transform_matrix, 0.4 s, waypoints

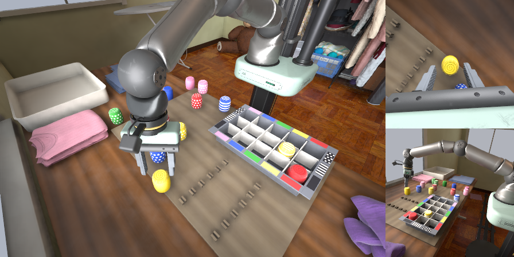R 765 158 100, 12 12 -99, 71 -71 0, 55. Camera 862 387 450, -49 -53 -69, -73 69 -1
matrix: 0.697 0.706 0.123 0.765 0.696 -0.708 0.119 0.158 0.171 0.003 -0.985 0.100; gripper: 0.055

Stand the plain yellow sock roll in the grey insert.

matrix: 0.700 0.703 0.123 0.765 0.692 -0.711 0.121 0.159 0.173 0.001 -0.985 0.067
